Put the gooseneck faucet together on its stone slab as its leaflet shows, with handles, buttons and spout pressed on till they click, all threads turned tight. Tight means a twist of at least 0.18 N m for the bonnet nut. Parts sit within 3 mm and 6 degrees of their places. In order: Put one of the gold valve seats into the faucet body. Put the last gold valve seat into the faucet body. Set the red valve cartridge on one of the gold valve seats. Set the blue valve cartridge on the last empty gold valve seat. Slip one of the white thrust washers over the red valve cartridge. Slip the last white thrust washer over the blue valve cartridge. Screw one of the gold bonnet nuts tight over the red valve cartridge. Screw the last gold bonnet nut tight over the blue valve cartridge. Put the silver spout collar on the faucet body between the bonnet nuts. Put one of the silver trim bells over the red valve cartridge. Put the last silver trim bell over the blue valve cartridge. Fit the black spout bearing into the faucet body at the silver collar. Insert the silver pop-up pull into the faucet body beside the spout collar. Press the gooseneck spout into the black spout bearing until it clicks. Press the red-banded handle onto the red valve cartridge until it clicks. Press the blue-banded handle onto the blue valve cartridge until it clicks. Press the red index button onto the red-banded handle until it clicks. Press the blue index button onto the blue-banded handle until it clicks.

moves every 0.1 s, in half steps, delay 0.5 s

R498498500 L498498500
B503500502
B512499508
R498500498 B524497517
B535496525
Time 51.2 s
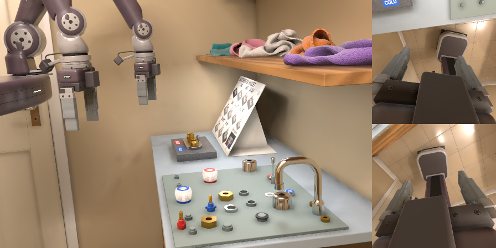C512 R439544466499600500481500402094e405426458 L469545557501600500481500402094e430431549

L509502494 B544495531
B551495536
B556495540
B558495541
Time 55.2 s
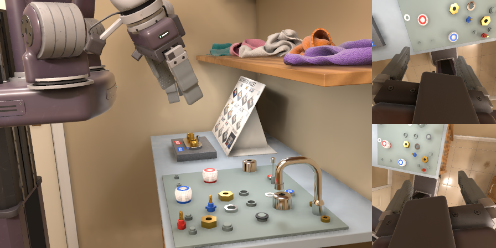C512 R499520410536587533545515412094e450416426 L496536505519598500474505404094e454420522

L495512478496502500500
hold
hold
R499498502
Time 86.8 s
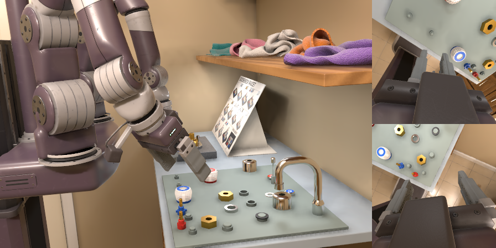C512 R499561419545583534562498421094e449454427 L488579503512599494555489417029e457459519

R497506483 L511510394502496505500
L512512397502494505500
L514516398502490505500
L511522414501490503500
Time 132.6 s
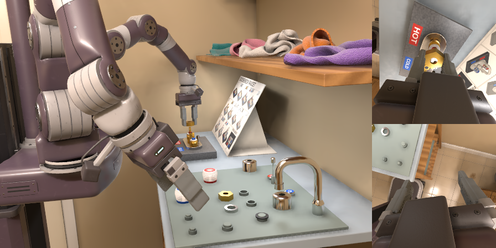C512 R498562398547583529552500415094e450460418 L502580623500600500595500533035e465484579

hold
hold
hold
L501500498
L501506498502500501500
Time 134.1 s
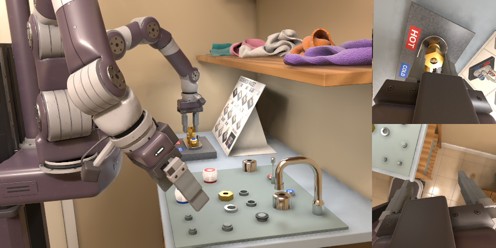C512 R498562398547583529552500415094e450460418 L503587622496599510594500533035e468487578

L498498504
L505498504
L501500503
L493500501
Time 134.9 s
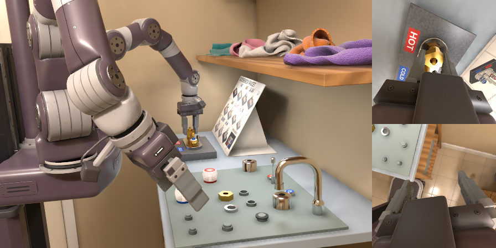C512 R498562398547583529552500415094e450460418 L503589623496599511594500533035e468488578

L499502497
hold
hold
hold
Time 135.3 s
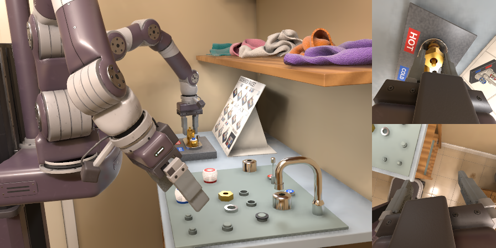C512 R498562398547583529552500415094e450460418 L503590623498600505594500533035e468489581

hold
L499498497498546499500
L499498497499592497500
L501498498501606498500
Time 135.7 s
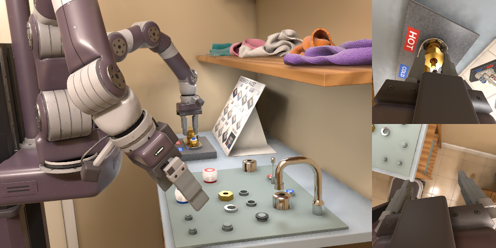C512 R498562398547583529552500415094e450460418 L503590623500600500595500533035e467490582

L501498498500606500500
L501498498500606500500
L501498498499606497500
L501498498498606499500
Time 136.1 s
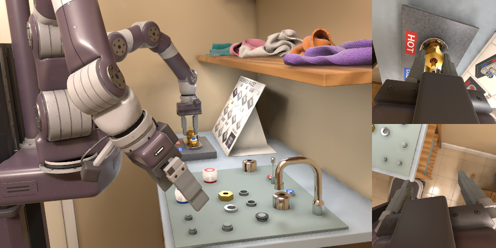C512 R498562398547583529552500415094e450460418 L502590623500600500600500509035e467490582

L501498498500608500500
L501500498501608498500
L501500498499608497500
L502498496498608499500
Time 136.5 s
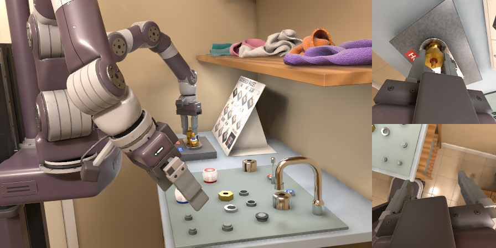C512 R498562398547583529552500415094e450460418 L502590623500600500575500434035e467490582

L502498496498608499500
L502498496498606499500
L502498496498608499500
L502498496498608499500
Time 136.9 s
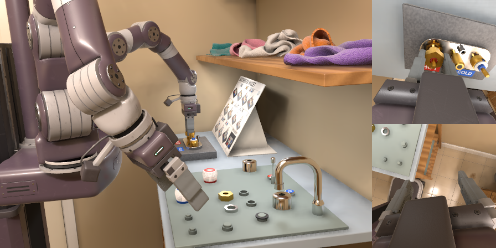C512 R498562398547583529552500415094e450460418 L502591623500600501504501400035e467490582

L502498496498608499500
L500498496498608499500
L500498496498604499500
L500498496498586499500
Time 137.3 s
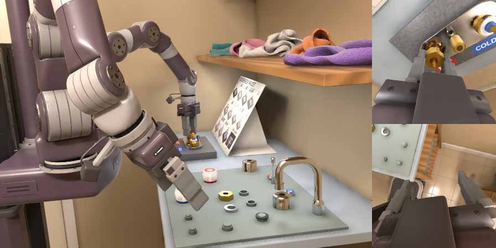C512 R498562398547583529552500415094e450460418 L502591623500600501429501429035e468490582

L500498496497562501513
L500498496497534501500
hold
hold
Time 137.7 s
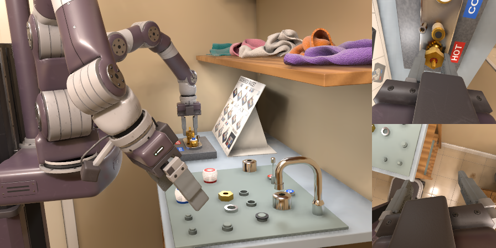C512 R498562398547583529552500415094e450460418 L502591623500600501401500512035e467489582

hold
L497498501
L497498501500492500500
L498498499500454500500
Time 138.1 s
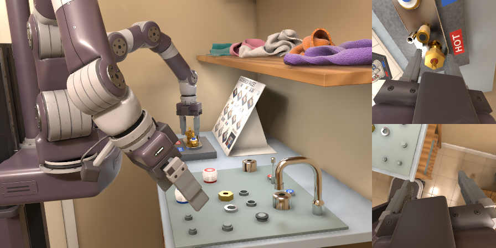C512 R498562398547583529552500415094e450460418 L503591623500600500409500541048e468490582

L498498499500412500500
L498498499500392500500
L498498499500390500500
L498498499500390500500
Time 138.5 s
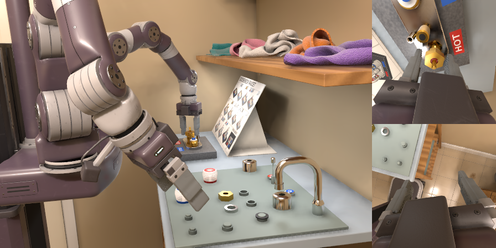C512 R498562398547583529552500415094e450460418 L503591623500600500408500540048e468490582

L498498499502390501500
L498498499501390503500
L498498499499390502500
L500498500500390500500
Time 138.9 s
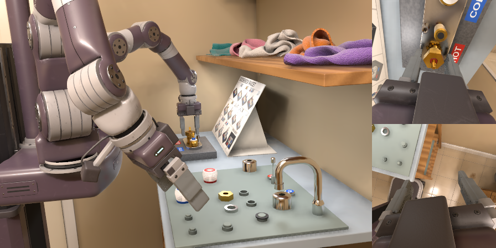C512 R498562398547583529552500415094e450460418 L503591623500600500403500476048e467490582

L500498500500390500500
L498498499500390500500
L498500499500390500500
L498498499500392500500
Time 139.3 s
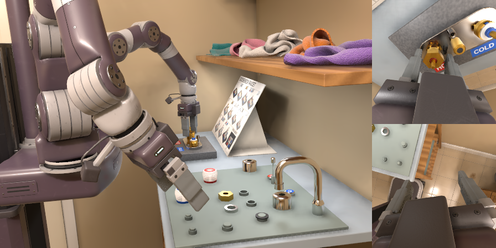C512 R498562398547583529552500415094e450460418 L502591623500600500453500412048e467490582

L498498499499390502500
L498498499499390502500
L498498499500390500500
L498498499502390501500
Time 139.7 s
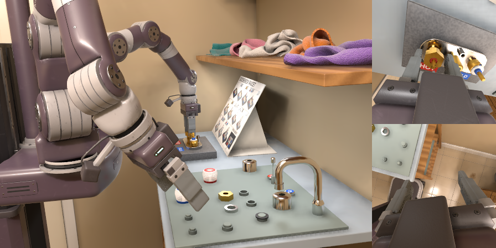C512 R498562398547583529552500415094e450460418 L503591623501600500544500410048e467490582

L498498499502390501500
L500498500500390500500
L500498500500390500500
L498498499500390500500
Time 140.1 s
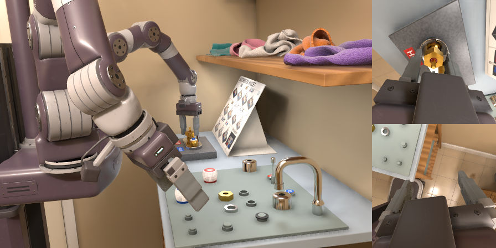C512 R498562398547583529552500415094e450460418 L502591623500600500593500462048e468490582

L498498499500390500500e499504497
L498498499500390500500
L498498499500394500500
L498498499500414500500
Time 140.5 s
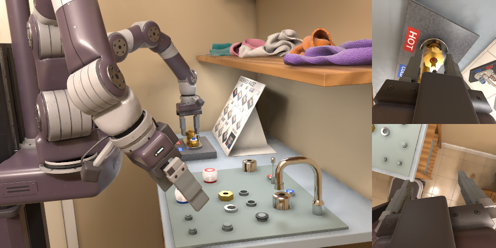C512 R498562398547583529552500415094e450460418 L503591623500600500585500553048e468490582

L498500499499438502500
L498498499502466501500
hold
L499498497500500500500
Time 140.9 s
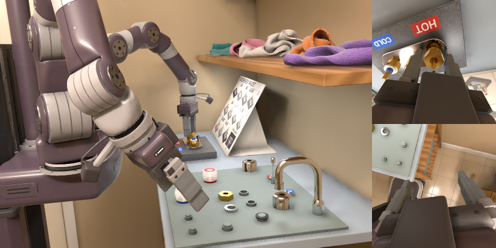C512 R498562398547583529552500415094e449460419 L503591623501600500519500598048e467490582

L498498499500502500475
hold
hold
hold
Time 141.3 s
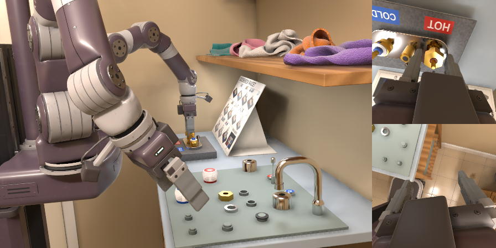C512 R498562398547583529552500415094e449460419 L502591623500600500489500599048e467490582

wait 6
L497498496498546499500
L497498496498592499500
L497498496498610499500
L497498496498610499500
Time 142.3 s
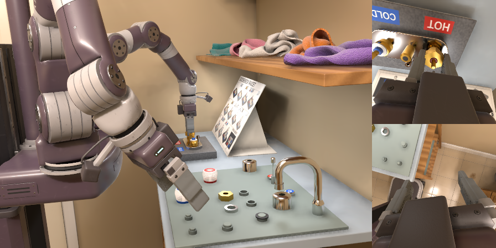C512 R498562398547583529552500415094e449460419 L502591623500600500490500599035e467490582

L497498496498608499500
L497498496498610499500
L497498496498610499500
L497498496498610499500
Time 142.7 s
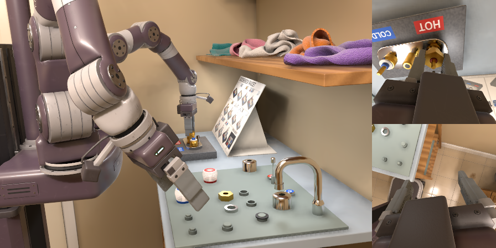C512 R498562398547583529552500415094e449460419 L502591623500600500544500590035e467490582

L497498496498610499500
L499498497498610499500
L499498497498610499500
L499498497498610499500
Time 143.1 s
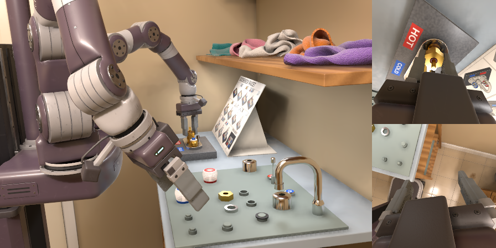C512 R498562398547583529552500415094e449460419 L502591623500600501592500538035e467490582

L499498497498612499500
L497498496498610499500
L497498496498610499500
L497498496497610501500
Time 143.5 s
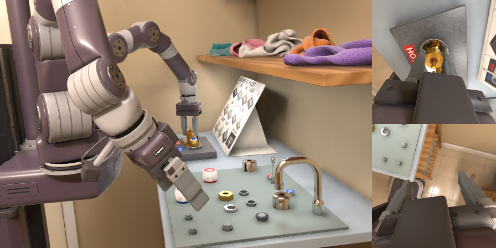C512 R498562398547583529552500415094e449460419 L502591623500600501590500457035e467490582

L499498497497610501500
L499498497497608501500
L497498496497610501500
L497498496497610501500
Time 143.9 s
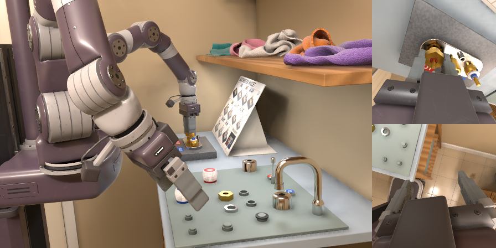C512 R498562398547583529552500415094e449460419 L502591623501600501529501404035e467490582

L497498496497610501500
L497498496497610501500
L497498496498610499500
L497498496498606499500
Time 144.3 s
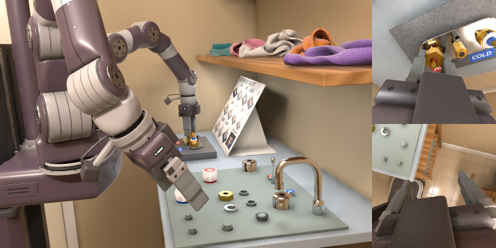C512 R498562398547583529552500415094e449460419 L502591623501600501448501415035e467490582

L497498496500586500500
L497498496500562500513
L497498496497534501500
hold
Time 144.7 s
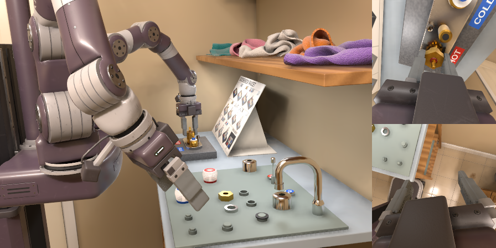C512 R498562398547583529552500415094e449460419 L502591623501600500400501492035e467490582

hold
L500498500500492500500
L500498500502454501500
L498498499502412501500
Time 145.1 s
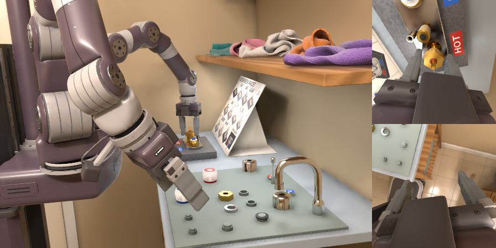C512 R498562398547583529552500415094e449460419 L502591623500600500408500539048e467490582

L498498499500394500500
L498498499500390500500
L498500499500390500500
L498500499502390501500
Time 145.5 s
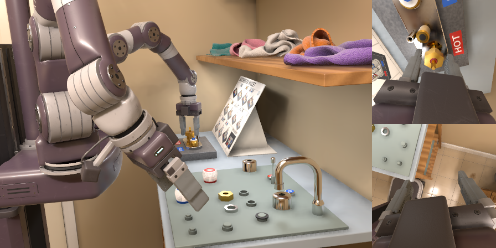C512 R498562398547583529552500415094e449460419 L502591623500600500406500534048e467490582

L498498499501390503500
L498496499500390500500
L500498500500390500500
L498498499500390500500
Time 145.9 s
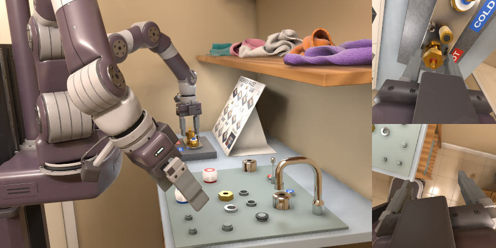C512 R498562398547583529552500415094e449460419 L502591623500600500410500457048e467490582

L498498499500390500500
L498498499499392502500
L500498500499390502500
L500498500500390500500
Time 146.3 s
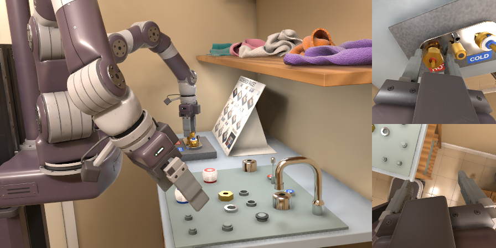C512 R498562398547583529552500415094e449460419 L502591623500600500472500404048e467490582

L498500499500390500500
L496500498500390500500
L498498499500390500500
L498498499500390500500
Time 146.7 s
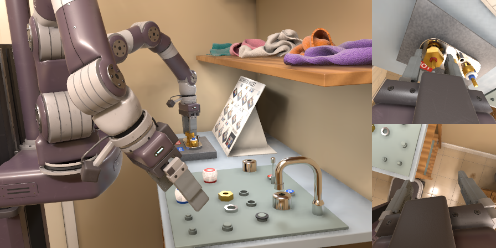C512 R498562398547583529552500415094e449460419 L502591623500600500553500415048e467490582

L498498499501390503500
L498498499501390503500
L500498500500390500500
L498498499500390500500
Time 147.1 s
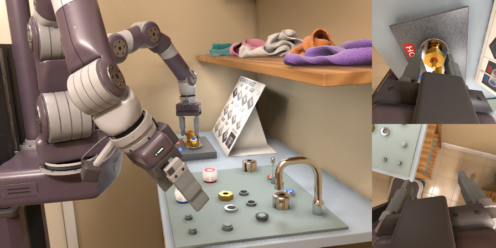C512 R498562398547583529552500415094e449460419 L502591623501600500599499483048e467490582

L498498499500390500500
L498498499500396500500
L498498499502414501500
L498498499502438501500
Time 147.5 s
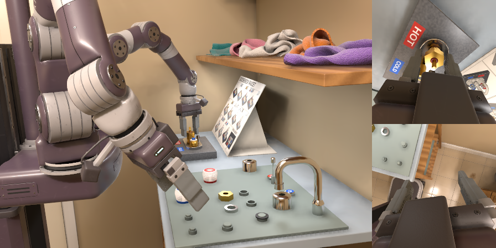C512 R498562398547583529552500415094e449460419 L502591623500600500579500562048e468490582

L500498500500466500500
hold
hold
L498498499500500500475
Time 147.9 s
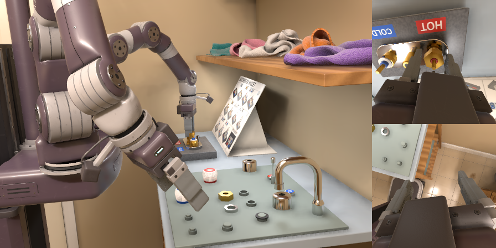C512 R498562398547583529552500415094e449460419 L502591623500600500511500599048e467490582

hold
hold
hold
hold
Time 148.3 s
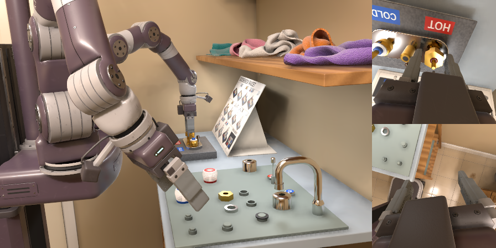C512 R498562398547583529552500415094e449460419 L502591623500600500489500599048e467490582

hold
L499498497500548500500
L499500497501594498500
L499500497499608497500
L499500497498608499500
L499500497498610499500
